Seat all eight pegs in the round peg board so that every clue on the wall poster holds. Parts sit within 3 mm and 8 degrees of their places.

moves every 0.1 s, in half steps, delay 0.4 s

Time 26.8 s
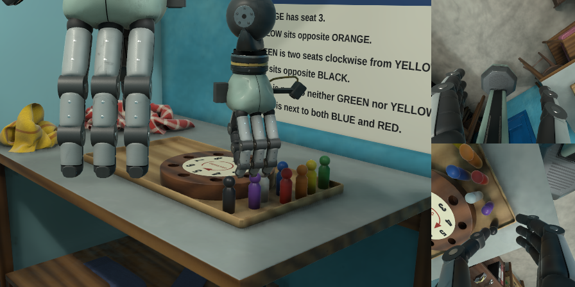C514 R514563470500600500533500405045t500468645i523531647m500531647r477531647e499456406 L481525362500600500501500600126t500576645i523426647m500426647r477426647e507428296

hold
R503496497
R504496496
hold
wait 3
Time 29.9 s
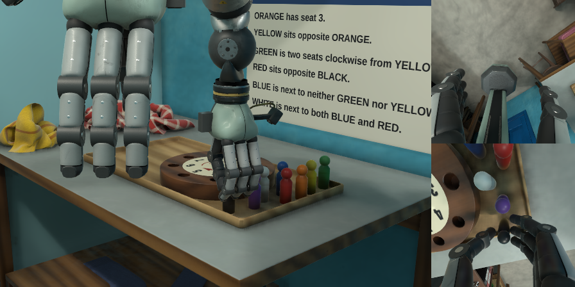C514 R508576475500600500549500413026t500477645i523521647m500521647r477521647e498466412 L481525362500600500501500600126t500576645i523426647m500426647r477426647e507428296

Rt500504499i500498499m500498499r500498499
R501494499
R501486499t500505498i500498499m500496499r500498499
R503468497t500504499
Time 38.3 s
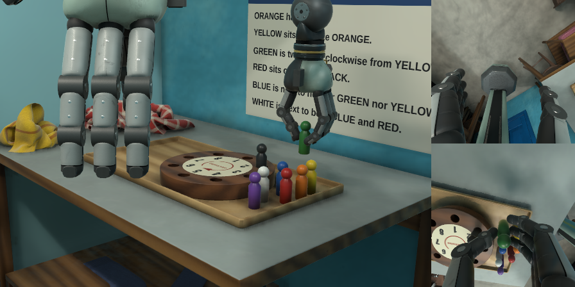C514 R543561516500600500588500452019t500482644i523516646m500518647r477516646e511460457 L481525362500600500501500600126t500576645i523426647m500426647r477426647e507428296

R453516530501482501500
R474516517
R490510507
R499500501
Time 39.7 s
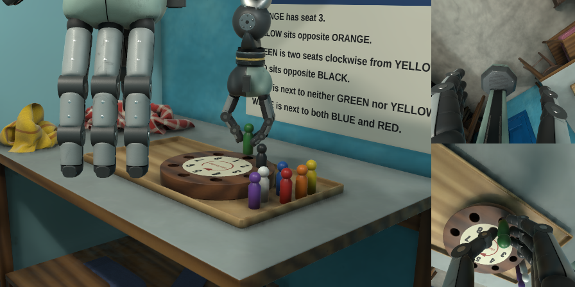C514 R519567532500600500598500481018t500482644i523515646m500518647r477515646e515465464 L481525362500600500501500600126t500576645i523426647m500426647r477426647e507428296

R503516497
R501514499
R501508499
R501502499
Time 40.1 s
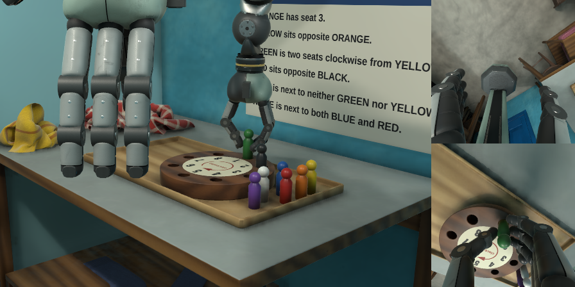C514 R519570532500600500598500481018t500482644i523515646m500518647r477515646e515467465 L481525362500600500501500600126t500576645i523426647m500426647r477426647e507428296

hold
hold
R503500497m500496499
Rt500501500m500499500
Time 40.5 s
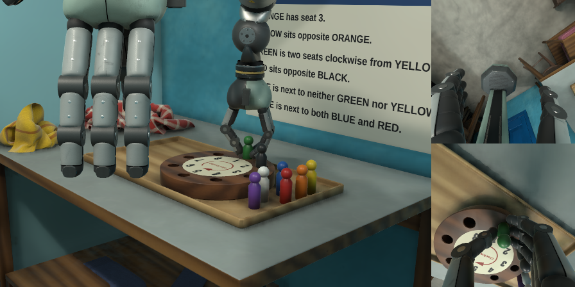C514 R519574532500600500598500481018t500482644i523515646m500518647r477515646e516470465 L481525362500600500501500600126t500576645i523426647m500426647r477426647e507428296

Rt500499500m500501500
Ri500501500r500501500
Rt500499500i500502500m500501500r500502500
Rt500498500m500501500
R501498499t500496500i500504500m500503500r500504500
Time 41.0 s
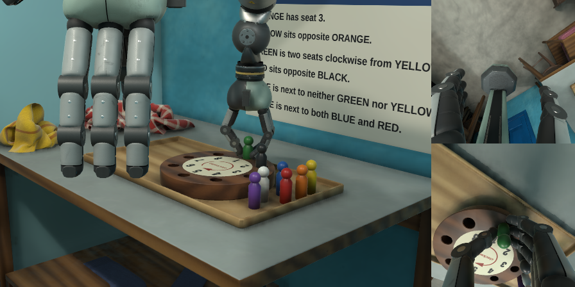C514 R519574532500600500598500481019t500482644i523515646m500518647r477515646e516470465 L481525362500600500501500600126t500576645i523426647m500426647r477426647e507428296

Rt500493500i500508500m500506500r500508500
Rt500490500i500512500m500509499r500512500
R503480497t500489500i500512500m500509499r500512500
R504454496m500507500
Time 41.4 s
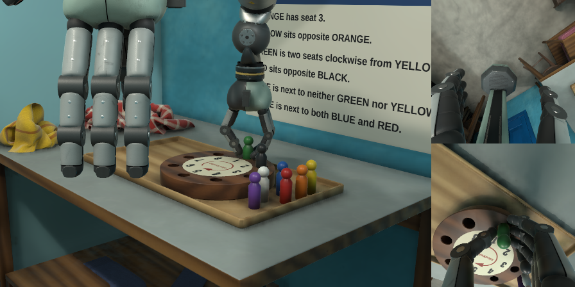C514 R519574532500600500598500481022t500480644i523516646m500520647r477516646e516470465 L481525362500600500501500600126t500576645i523426647m500426647r477426647e507428296

R519436479m500504500
R536432457e480448465
R551448438500502500500e480440460
R565474426500508500500e480462460
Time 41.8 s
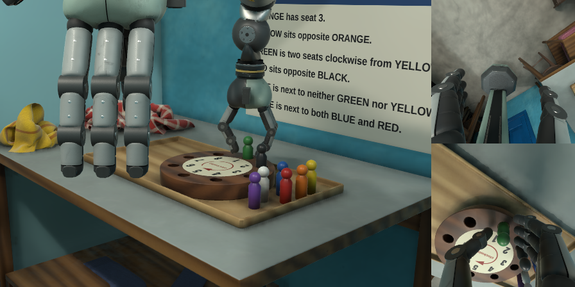C514 R519572532500600500598500481040t500471645i523528646m500528646r477528646e516469465 L481525363500600500501500600126t500576645i523426647m500426647r477426647e507428296

R570492421500510500500
R570504421499512499500
R565510424499512499500
R557512433499510499500
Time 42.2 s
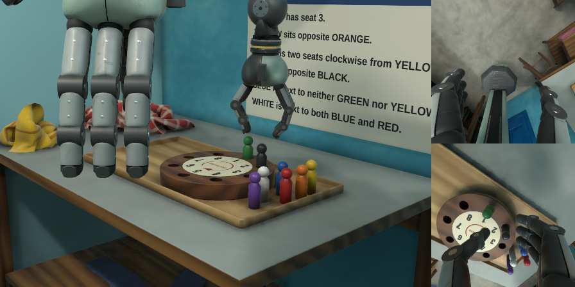C514 R527560522500600501598500480046t500467645i523530646m500531647r477530646e512458458 L481525362500600500501500600126t500576645i523426647m500426647r477426647e507428295

R543516450499510499500
R530518468499512501500
R515514484499508501500
hold
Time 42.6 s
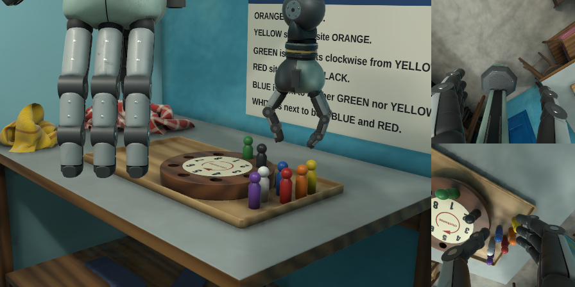C514 R542561506500600501596500471046t500467645i523530646m500531647r477530646e507457450 L481525362500600500501500600126t500576645i523426647m500426647r477426647e507428296

hold
hold
hold
hold
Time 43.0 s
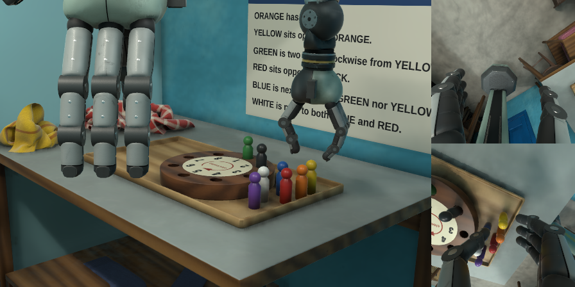C514 R547564500499600500594501465046t500467645i523531646m500531647r477531646e507459449 L481525362500600500501500600126t500576645i523426647m500426647r477426647e507428296

hold
R501514499t500503500i500497500m500497500r500497500
R501530499t500506500i500494500m500493500r500494500
R501544499t500510500i500491500m500490500r500491500
R503548497t500511500i500489500m500488500r500489500
R501538499t500511500i500490500m500490500r500490500
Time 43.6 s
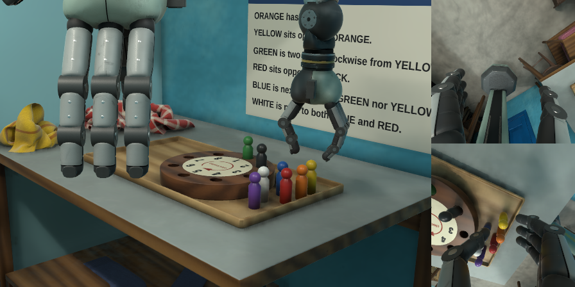C514 R547564500500600500594500465046t500467645i523531646m500531647r477531646e507459449 L481525362500600500501500600126t500576645i523426647m500426647r477426647e507428296

R503522497t500502500i500499500m500499500r500499500
R501508499t500500501i500501500m500499500r500501500
R501500499t500502500i500498500m500498500r500498500
Rt500501500i500500501m500499500r500500501
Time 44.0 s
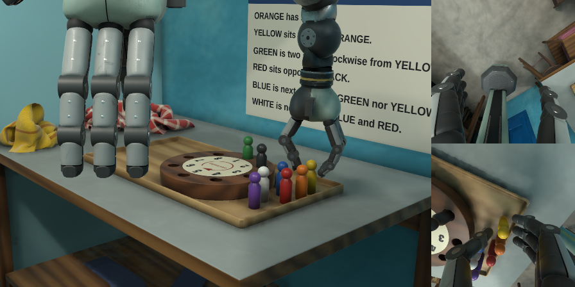C514 R546574500500600500594500465030t500475645i523523646m500522647r477523646e507465451 L481525362500600500501500600126t500576645i523426647m500426647r477426647e507428296

Rt500505499i500498500m500498500r500498500
Rt500503500i500499500m500498500r500499500
R503492497t500501500i500499500m500499500r500499500
R503484497t500503499i500498500m500497499r500498500
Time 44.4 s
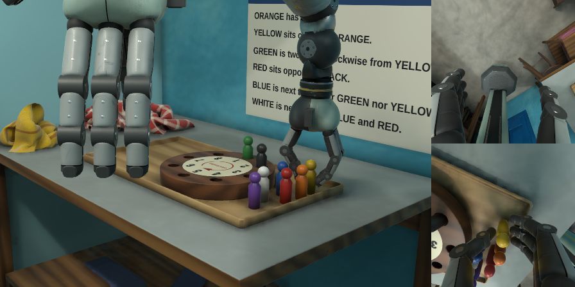C514 R546577500500600500594500465023t500478645i523520646m500519647r477520646e507467451 L481525362500600500501500600126t500576645i523426647m500426647r477426647e507428296

R501466499t500504498i500498499r500498499
R501444499t500505498i500497499m500495498r500497499
R500420500t500504499
R492406503e498438479
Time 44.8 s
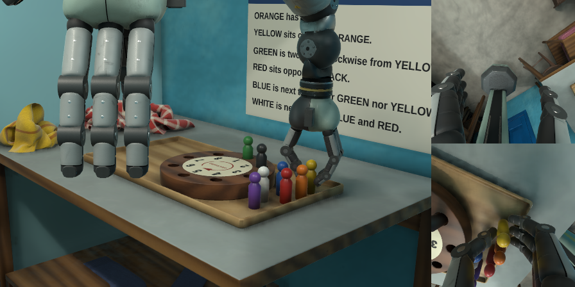C514 R546577500500600500594500465020t500481645i523518646m500518647r477518646e507467451 L481525362500600500501500600126t500576645i523426647m500426647r477426647e507428296

R465424520m500495499e499446480
R436450537e499466486
R418478547e500486494
R411500549e505498510
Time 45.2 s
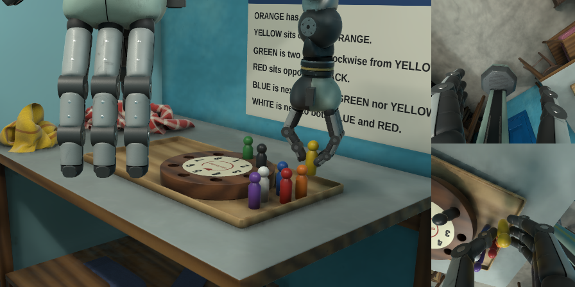C514 R546568500500600500594500465018t500482644i523516646m500518647r477516646e506460449 L481525362500600500501500600126t500576645i523426647m500426647r477426647e507428296

R410510550500500500500
R411510549
R411512549
R413514548
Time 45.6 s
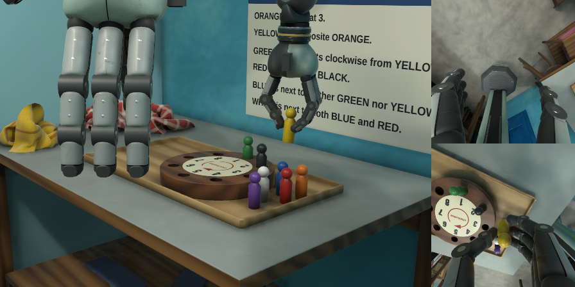C514 R534553507500600500594500465018t500482644i523515646m500518647r477515646e507451446 L481525362500600500501500600126t500576645i523426647m500426647r477426647e507428296

R413518548
R417522546
R424524544
R434526537
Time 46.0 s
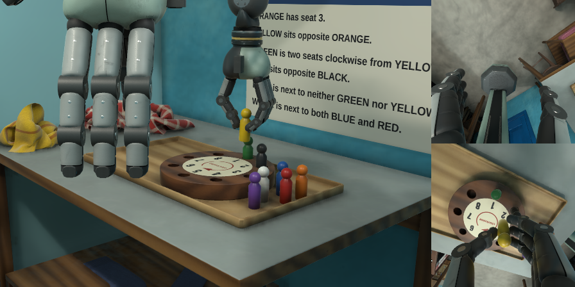C514 R514557519501600499594499465018t500482644i523515646m500518647r477515646e509453452 L481525362500600500501500600126t500576645i523426647m500426647r477426647e507428296

R456524525
R475518512
R492508503
hold
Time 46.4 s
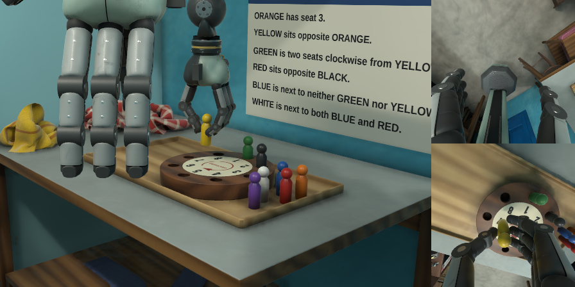C514 R495562529501600499594499465018t500482644i523515646m500518647r477515646e515460463 L481525362500600500501500600126t500576645i523426647m500426647r477426647e507428296

R503498497
R503498497
hold
hold
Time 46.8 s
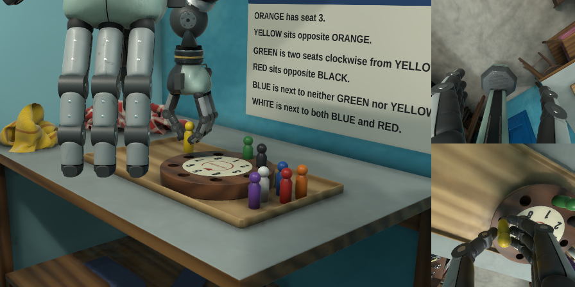C514 R488567533501600500594499465018t500482644i523515646m500518647r477515646e520466470 L481525363500600500501500600126t500576645i523426647m500426647r477426647e507428295

hold
hold
hold
hold
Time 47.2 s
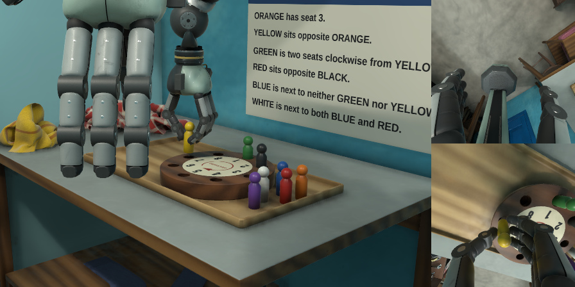C514 R488567533500600500594500465018t500482644i523515646m500518647r477515646e520466470 L481525362500600500501500600126t500576645i523426647m500426647r477426647e507428296

R503498494
hold
Rm500494498
hold
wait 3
